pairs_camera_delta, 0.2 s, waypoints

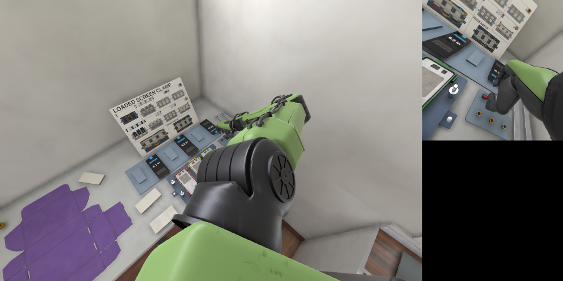R 67 -29 938, -4 58 82, -68 -61 40, 9, tips 17 30 107, 18 64 108, 6 44 74, -10 40 66. Base. Head -68 53. Camera 779, 0 -61 -79

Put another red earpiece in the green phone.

position x=+0 y=+15 z=+22 grip=-1 thumb thumb_x=+0 thumb_y=+0 thumb_z=+0 index index_x=+0 index_y=+0 index_z=+0 middle middle_x=+0 middle_y=+0 middle_z=+0 ring ring_x=+0 ring_y=+0 ring_z=+0 | base forward=+0 left=+0 turn_left=+0.0 | head pan=+0.1 tilt=+0.0
